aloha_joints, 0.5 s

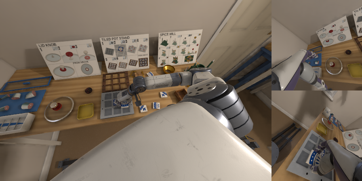R joints 29 57 -62 126 50 -49 1, 376 -129 65, 0 0 -100, 48 88 0, 48, tips 15 14 125, 23 77 126, 6 77 125, -10 41 56, -22 41 51. L joints 91 60 -58 113 74 -97 47, 522 275 448, 0 0 -100, -100 0 0, 96, tips 15 12 123, 21 -106 124, 4 -106 125, -13 -107 122, -28 -104 102. Torso joints 783. Base. Head -35 57. Camera 107 -40 661, 44 -31 -84, -57 -82 0
[1.593, 1.047, -1.008, 1.977, 1.299, -1.694, 0.827, 1.00, 0.015, 0.012, 0.123, 0.021, -0.106, 0.124, 0.004, -0.106, 0.125, -0.013, -0.107, 0.122, -0.028, -0.104, 0.102, 0.511, 0.999, -1.089, 2.194, 0.876, -0.858, 0.015, 0.50, 0.015, 0.014, 0.125, 0.023, 0.077, 0.126, 0.006, 0.077, 0.125, -0.010, 0.041, 0.056, -0.022, 0.041, 0.051, 0.783, 0.000, 0.000, 0.000, -0.611, 0.998]

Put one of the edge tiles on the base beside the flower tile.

[1.594, 1.047, -1.007, 1.979, 1.300, -1.694, 0.829, 1.00, 0.015, 0.012, 0.123, 0.021, -0.106, 0.124, 0.004, -0.106, 0.125, -0.013, -0.107, 0.122, -0.028, -0.104, 0.102, 0.525, 0.784, -1.138, 2.111, 0.762, -0.942, 0.047, 0.34, 0.015, 0.027, 0.123, 0.023, 0.071, 0.125, 0.006, 0.071, 0.124, -0.010, 0.043, 0.056, -0.022, 0.042, 0.051, 0.783, 0.000, 0.000, 0.000, -0.610, 0.998]
